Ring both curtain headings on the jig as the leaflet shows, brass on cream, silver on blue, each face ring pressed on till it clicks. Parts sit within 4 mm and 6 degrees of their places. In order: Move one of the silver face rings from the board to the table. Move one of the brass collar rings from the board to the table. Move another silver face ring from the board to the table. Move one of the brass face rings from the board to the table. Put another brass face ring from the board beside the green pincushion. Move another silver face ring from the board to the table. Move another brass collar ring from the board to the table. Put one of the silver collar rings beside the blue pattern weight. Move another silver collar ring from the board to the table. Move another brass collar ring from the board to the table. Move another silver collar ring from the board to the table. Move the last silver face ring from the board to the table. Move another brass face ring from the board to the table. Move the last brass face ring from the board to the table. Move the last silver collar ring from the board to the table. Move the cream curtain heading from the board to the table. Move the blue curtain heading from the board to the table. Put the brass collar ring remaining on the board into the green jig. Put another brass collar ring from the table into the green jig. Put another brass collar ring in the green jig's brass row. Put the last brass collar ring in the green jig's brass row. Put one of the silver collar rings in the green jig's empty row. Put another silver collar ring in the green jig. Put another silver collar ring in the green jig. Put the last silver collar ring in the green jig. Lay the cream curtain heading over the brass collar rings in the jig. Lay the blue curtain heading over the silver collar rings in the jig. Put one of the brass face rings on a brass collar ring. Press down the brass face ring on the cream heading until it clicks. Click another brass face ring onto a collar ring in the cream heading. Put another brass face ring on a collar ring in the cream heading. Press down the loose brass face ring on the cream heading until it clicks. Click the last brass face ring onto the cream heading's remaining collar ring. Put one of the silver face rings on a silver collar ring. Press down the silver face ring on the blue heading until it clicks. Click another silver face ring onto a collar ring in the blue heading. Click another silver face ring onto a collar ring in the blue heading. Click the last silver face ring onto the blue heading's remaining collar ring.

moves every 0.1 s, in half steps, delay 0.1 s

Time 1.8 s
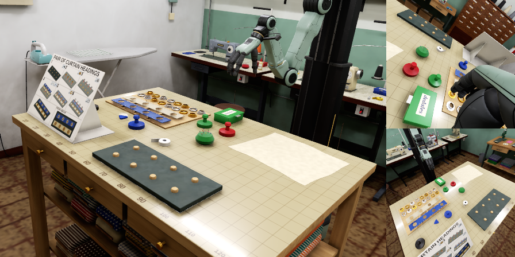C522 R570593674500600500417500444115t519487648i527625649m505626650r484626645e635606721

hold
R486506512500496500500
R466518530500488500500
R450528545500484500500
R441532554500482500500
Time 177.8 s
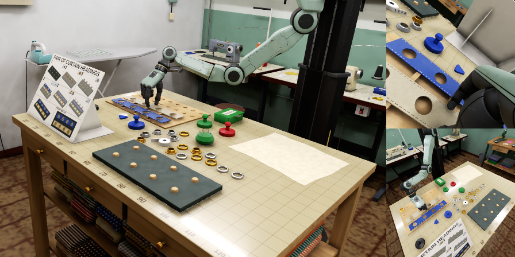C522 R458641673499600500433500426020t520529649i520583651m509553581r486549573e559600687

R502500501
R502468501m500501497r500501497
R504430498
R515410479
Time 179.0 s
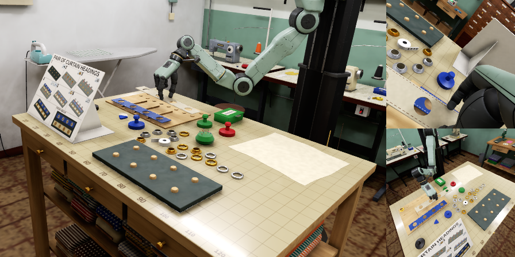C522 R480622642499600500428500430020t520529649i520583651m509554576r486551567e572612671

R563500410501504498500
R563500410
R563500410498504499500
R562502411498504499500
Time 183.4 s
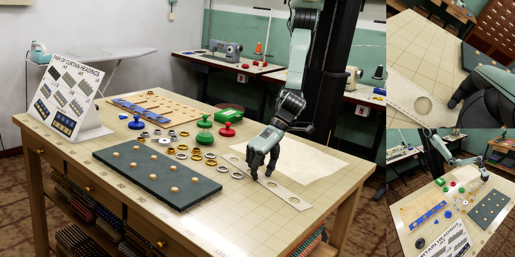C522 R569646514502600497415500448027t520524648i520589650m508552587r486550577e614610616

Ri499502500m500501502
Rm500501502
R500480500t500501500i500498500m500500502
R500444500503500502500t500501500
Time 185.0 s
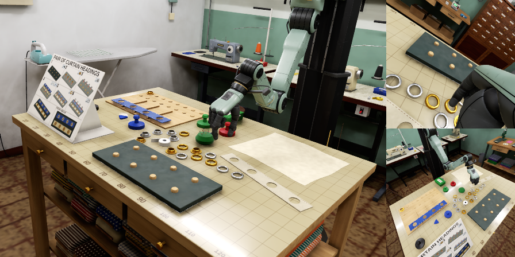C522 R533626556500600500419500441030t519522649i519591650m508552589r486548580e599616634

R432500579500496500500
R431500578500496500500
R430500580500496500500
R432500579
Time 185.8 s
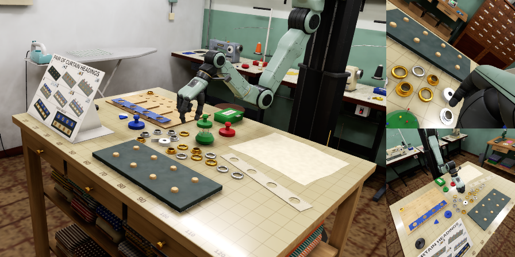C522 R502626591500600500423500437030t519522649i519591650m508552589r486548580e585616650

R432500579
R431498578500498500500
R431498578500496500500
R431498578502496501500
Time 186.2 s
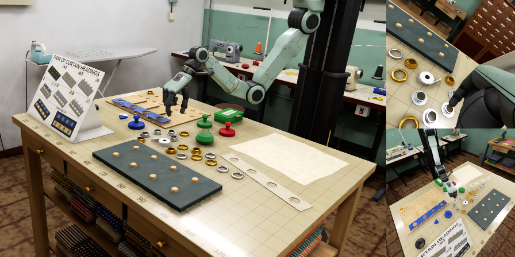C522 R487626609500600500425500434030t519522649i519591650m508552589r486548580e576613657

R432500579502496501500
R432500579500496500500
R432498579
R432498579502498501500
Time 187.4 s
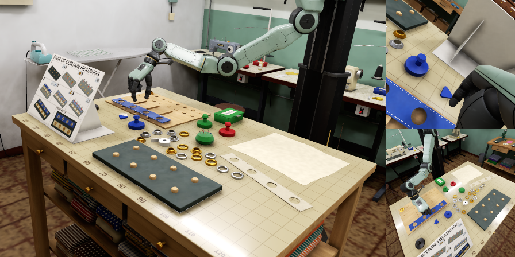C522 R445630658501600500430501428030t519522649i519591650m508552589r486548580e547586680

hold
hold
hold
hold
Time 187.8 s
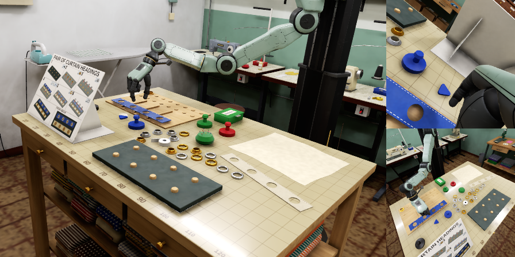C522 R444630659500600501430500428030t519522649i519591650m508552589r486548580e547586680

R501518498
R500536497498500499500
R500542497
R500538500
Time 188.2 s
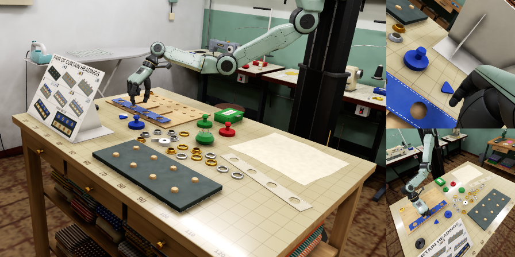C522 R444637658501600500430500428030t519522649i519591650m508552589r486548580e547587680

R500532500
R500522500
R501510498
hold
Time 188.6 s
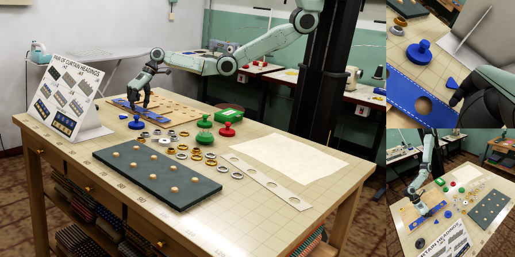C522 R444642658500600500430500428030t519522649i519591650m508552589r486548580e548588680

R500502500
hold
Rt500501500i500498500
Rt500504500i500495500
hold
Rt500505500i500495500
Rt500505500i500501500
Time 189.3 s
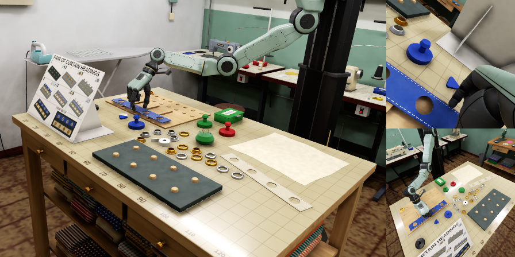C522 R444642658500600500430500428027t519524649i519588650m508552589r486548580e548588680

Ri500501500
Rt500506500
hold
Rt500506500
Rt500506500
Rt500507500
Rt500507499
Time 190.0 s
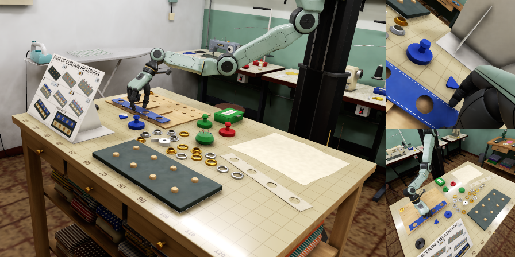C522 R445642658500600500430500428023t519529650i519590650m508552589r486548580e548588680

Rt500508499
Rt500507499
hold
Rt501505498i501493499
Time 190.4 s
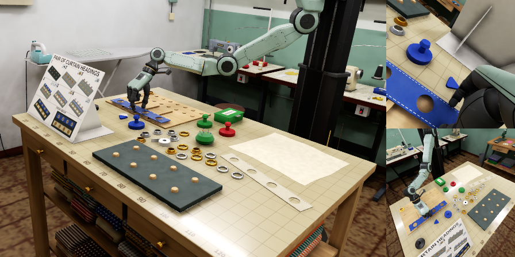C522 R444641658500600500430500428018t519533649i520588650m508552589r486548580e548588680

Rt502515496i502484497m500500497r500500497
Rt503524492i504476494m500500496r500500496
Rt503526492i504475494
Rm500500496r500500497
Rm500500496r500500497
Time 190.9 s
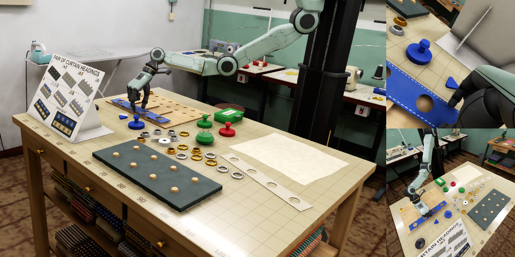C522 R444641658500600500430500429018t520533649i520588650m508552585r487548575e548588680

Rm500500496r500500497
Rm500500496r500501497
R501498498m500500496r500501497
R501466498
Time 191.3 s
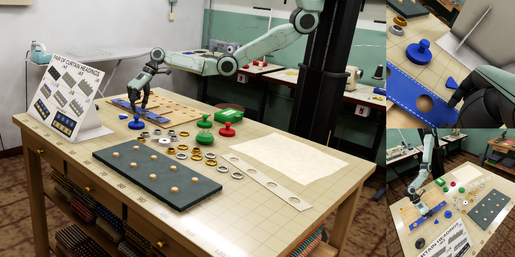C522 R444641658500600500430500429018t520533649i521588650m508553579r486549571e548588680

R502428497m500501497r500501497
R512410479
R528418458
R542448432m500501499r500502499
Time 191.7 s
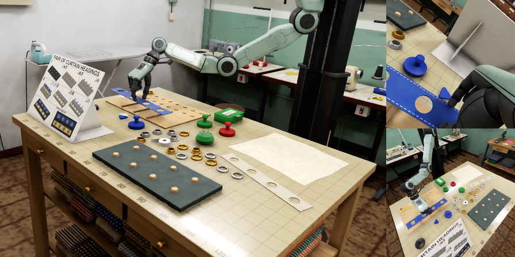C522 R448623652499600500430499429018t519533649i521588650m508554577r486550568e548589677

R552480414
R558498406
R560500407
R560500407
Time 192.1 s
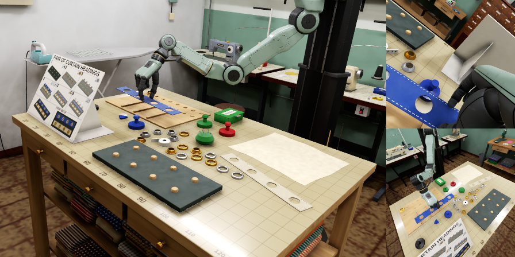C522 R460622634500600500430500429019t519533649i521588650m508554576r486552568e556598668

R557502408
R557502408
R557500408
R559500409500498500500
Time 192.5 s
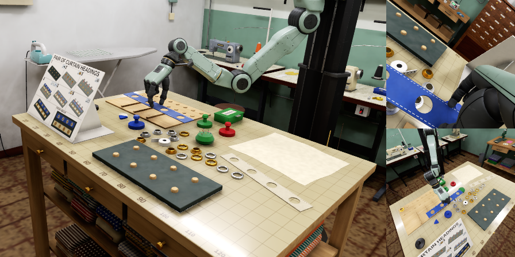C522 R472622613500600500430500429019t519533649i521588650m508554576r486552568e564604658

R559500409
R559500409
R560500407
R557500408
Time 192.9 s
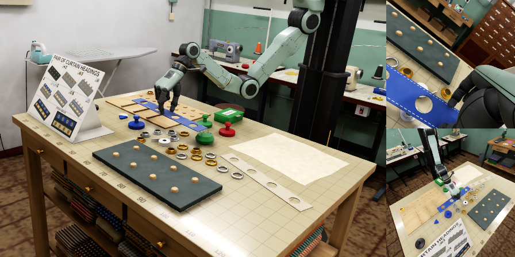C522 R486622593500600500431500428019t519533649i521588650m508554576r486552568e571607649

R557500408
R559500409
R559500409498500499500
R556500410
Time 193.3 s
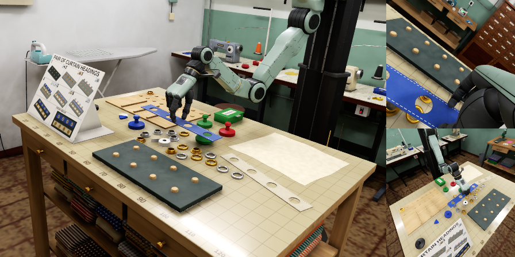C522 R499622572500600500430500428019t519533649i521588650m508554576r486552568e577608639

R557498408
R559498409
R559500409
R559500409
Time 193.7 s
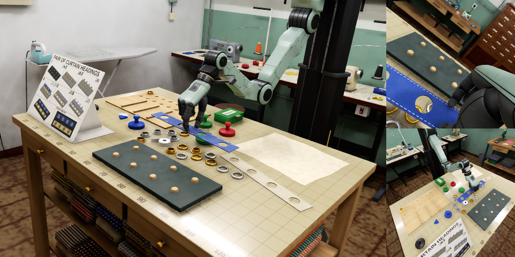C522 R513622549500600500431500428019t519533649i521588650m508554576r486552568e583606629

R557498408
R557498408
R559500409
R557500411499498502500
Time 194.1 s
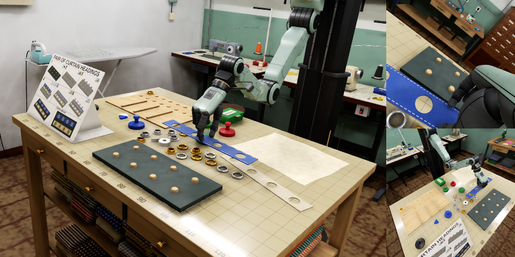C522 R524622531500600500431501428019t519533649i521588650m508554576r486552568e588601618

R557500411
R559504409
R557514411
R553532417
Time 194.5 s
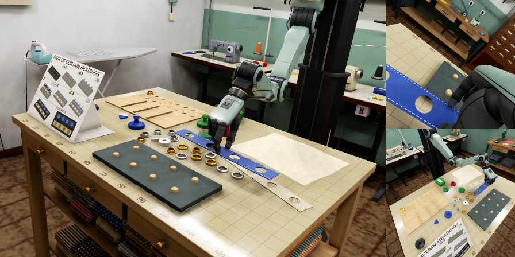C522 R539624508500600501431500428019t519533649i521588650m508554576r486552568e593594607

R547548425
R538552441
R529548457
R514528478
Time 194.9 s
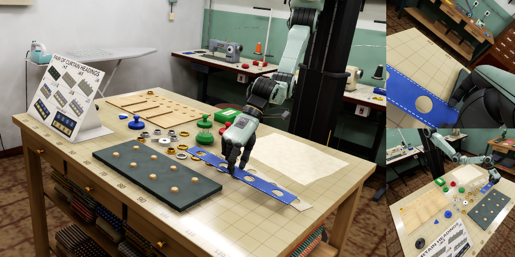C522 R546634496500600501431501428019t519533649i521588650m508554576r486552568e598587599

R502508494
hold
R498500503
hold
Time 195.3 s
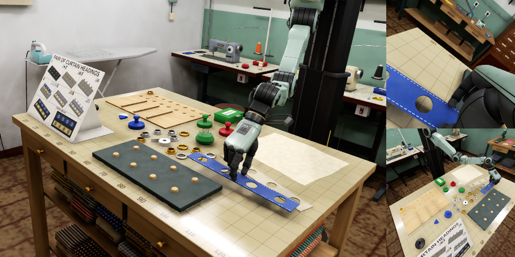C522 R547635495500600500431500427019t519533649i521588650m508554576r486552568e598587599

hold
R502516504498502496500
R503534507495504494500
R503538507
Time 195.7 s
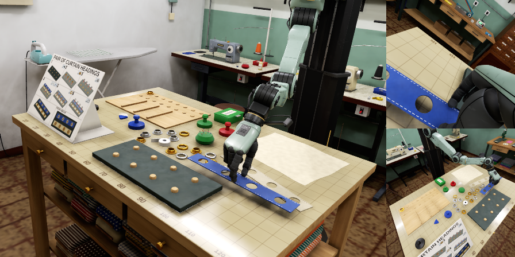C522 R547640496503600498430500429019t519533649i521588650m508554576r486552568e598589601

R502534504497502498500
R502526501
R500518500
R500510500
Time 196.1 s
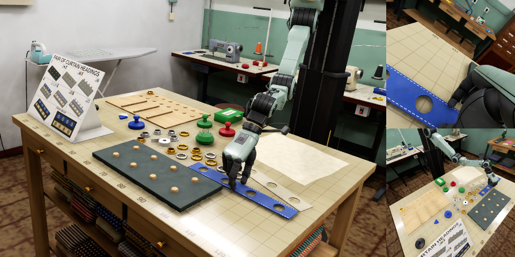C522 R547645496503600497429500429019t519533649i521588650m508554576r486552568e598591602

hold
hold
Rt502522493i502477495m500499501r500499500
Rt501509497i501487498m500499506r500498505
Rt500494499i499498499m500500507r500499507
